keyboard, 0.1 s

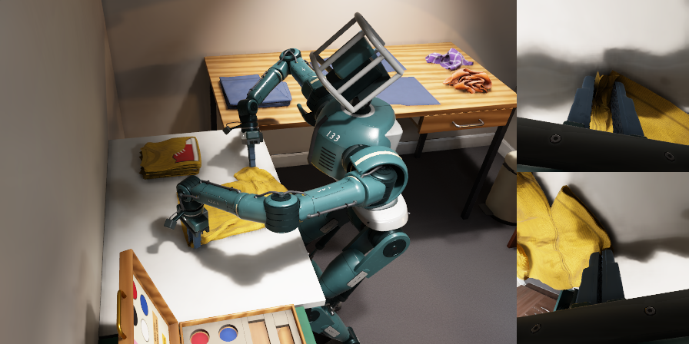R 17 1077 1390, 11 83 -54, -19 55 81, 2. L -157 1078 997, 1 100 -2, -60 2 80, 20. Base. Camera 1100, 2 63 78, 100 -4 0

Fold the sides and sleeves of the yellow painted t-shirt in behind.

R> x1 L> a1 r1 w1 x6
